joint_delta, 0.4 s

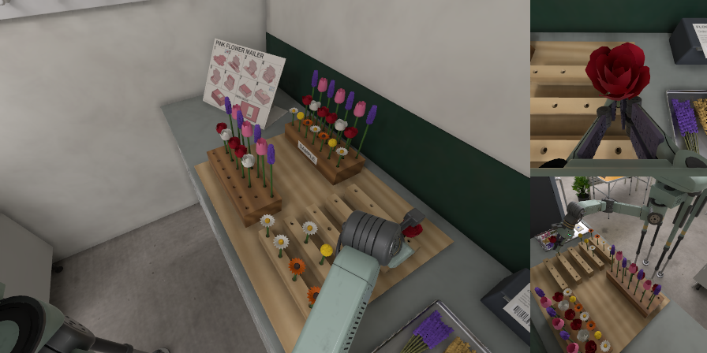R joints 54 91 -68 83 -110 76 27, 932 -141 116, 64 0 -76, 1 -100 0, 5. Torso joints 592. Base. Camera 549 -226 645, 31 60 -74, 88 -47 -2

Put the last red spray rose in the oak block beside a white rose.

R484543526464532528485497 B500500500
